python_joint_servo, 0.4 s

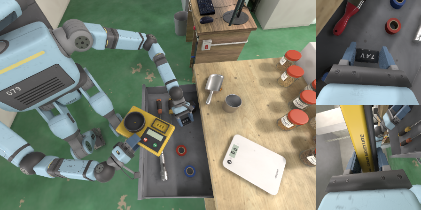R joints 48 -9 -50 66 -72 53 19, 581 265 1017, -22 98 -3, 1 -3 -100, 42. L joints -3 58 -8 101 -129 38 7, 576 544 824, 73 -12 -67, -16 -99 0, 59. Torso joints 291. Camera 811 293 1650, -44 19 -88, 54 83 -10
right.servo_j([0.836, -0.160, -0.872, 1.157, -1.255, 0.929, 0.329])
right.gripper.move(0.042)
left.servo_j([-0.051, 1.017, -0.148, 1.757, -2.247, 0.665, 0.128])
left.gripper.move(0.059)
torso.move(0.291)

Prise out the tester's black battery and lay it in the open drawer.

right.servo_j([0.827, -0.163, -0.861, 1.160, -1.243, 0.929, 0.318])
right.gripper.move(0.032)
left.servo_j([-0.059, 0.938, -0.150, 1.714, -2.363, 0.653, 0.178])
left.gripper.move(0.049)
